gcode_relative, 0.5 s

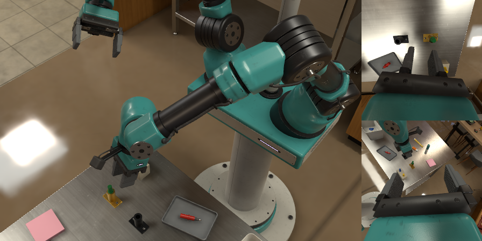R 493 -259 344, 69 61 -39, 72 -55 42, 94. L 640 -40 131, 33 -6 -94, -28 -96 -4, 34. Camera 1006 461 1043, -50 -43 -75, -65 76 1

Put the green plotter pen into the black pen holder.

T2 G91 G1 X9.7 Y-26.6 Z-21.2 A-0.8 B4.2 C-6.6 S33.7
